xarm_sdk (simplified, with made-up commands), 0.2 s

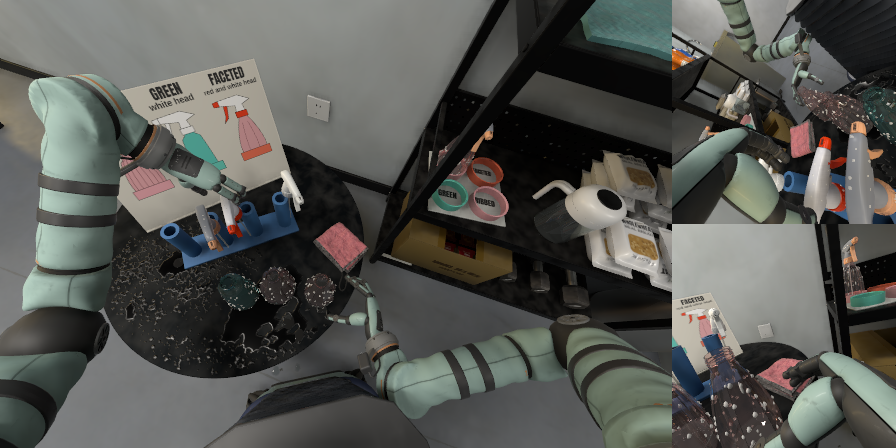R 410 -100 78, 52 69 -50, 80 -60 0, 81, tips 12 -7 104, 18 86 105, 3 86 105. L 611 114 225, 16 -7 -98, 36 93 -1, 53, tips 13 -6 105, 18 -72 106, 4 -72 105. Base. Head -12 34. Camera 334 -18 636, 41 -17 -90, -17 -98 10
right.set_servo_cartesian([409.9, -100.3, 77.8, 179.8, -60.1, 53.1])
right.set_gripper_position(850)
right.move_thumb(12.5, -7.2, 103.9)
right.move_index(18.1, 86.4, 105.2)
right.move_middle(3.4, 86.5, 105.3)
left.set_servo_cartesian([611.2, 114.4, 224.6, -179.3, 10.0, 159.1])
left.set_gripper_position(563)
left.move_thumb(12.8, -6.2, 104.6)
left.move_index(18.0, -72.1, 105.7)
left.move_middle(3.7, -72.2, 105.1)
base.move(0.0, 0.0, 0.0)
head.move(-11.6, 34.4)

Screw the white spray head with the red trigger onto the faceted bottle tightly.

right.set_servo_cartesian([426.6, -78.9, 72.1, 179.9, -60.0, 53.1])
right.move_thumb(12.2, -7.7, 104.0)
right.move_index(18.1, 86.8, 104.9)
right.move_middle(3.4, 86.1, 105.0)
left.set_servo_cartesian([614.1, 114.8, 195.4, -178.1, 4.5, 156.2])
left.set_gripper_position(565)
left.move_thumb(12.9, -6.6, 104.5)
left.move_index(18.0, -72.2, 105.7)
left.move_middle(3.8, -72.4, 105.1)
